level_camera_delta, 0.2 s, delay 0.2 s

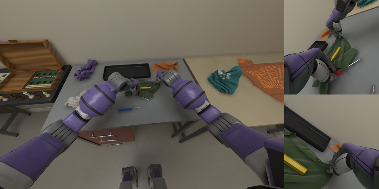R 117 510 475, -2 98 21, -8 -21 97, 0, tips 14 39 125, 22 49 125, 4 50 125, -13 47 122. L -45 509 373, 0 100 0, -45 0 -89, 5, tips 15 -37 124, 24 -57 125, 6 -56 125, -10 -40 66. Base. Head -5 55. Camera 1342, 0 82 57, 100 0 0

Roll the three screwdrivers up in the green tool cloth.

Rt504532485i497482492m500492496r500500500 L503508499500502500499t500500500i500500500m500500500r500500500
